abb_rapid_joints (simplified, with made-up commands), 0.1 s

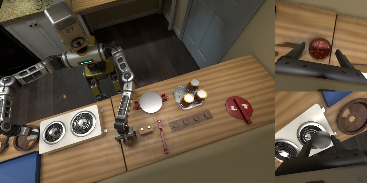R joints 115 56 -117 66 105 -90 -160, 507 -439 184, 0 0 -100, -22 -98 0, 66. L joints 92 15 -100 41 91 -69 -154, 675 177 107, 31 -1 -95, -1 -100 0, 102. Torso joints 402. Base. Camera 796 304 1030, -45 1 -89, 21 97 -9
T_ROB_R: MoveAbsJ [115.4,55.7,-117.2,66.5,105.2,-90.5,-159.7], v10, fine, tool0;
T_ROB_R: g_MoveTo 65.5;
T_ROB_L: MoveAbsJ [92.5,15.5,-100.0,41.2,91.0,-69.3,-154.0], v10, fine, tool0;
T_ROB_L: g_MoveTo 102.3;
Set_torso [401.8];
Set_base [0.0,0.0,0.0];

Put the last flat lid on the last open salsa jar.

T_ROB_R: g_MoveTo 60.6;
T_ROB_L: MoveAbsJ [91.9,15.3,-99.9,40.8,90.8,-68.9,-154.2], v30, fine, tool0;
Set_base [0.0,0.1,0.0];
